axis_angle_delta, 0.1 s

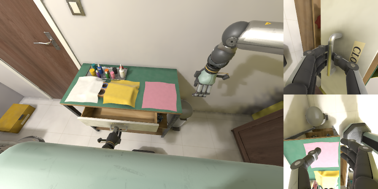R 517 -277 999, -1 0 -100, -100 1 1, 53, tips 0 -36 145, 23 34 146, 0 34 146, -23 34 146. L 332 206 684, 77 0 -64, 64 0 77, 0, tips 0 6 143, 23 -5 146, 0 -5 146, -23 -5 146. Base. Head 5 56. Camera 127 6 1489, 55 5 -83, 9 -100 0

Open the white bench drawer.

right position: 0.0 0.0 0.1; rotation: 0.06 -1.00 -0.02 0.1; gripper: 5.3; thumb: 0.0 0.0 0.0; index: 0.0 0.0 0.0; middle: 0.0 0.0 0.0; ring: 0.0 0.0 0.0
left position: -3.1 0.0 0.2; rotation: -0.24 0.91 0.35 0.1; gripper: 0.1; thumb: 0.0 -2.0 -1.2; index: 0.0 1.2 -0.6; middle: 0.0 1.2 -0.6; ring: 0.0 1.2 -0.6
base: 0.0 0.0 0.0
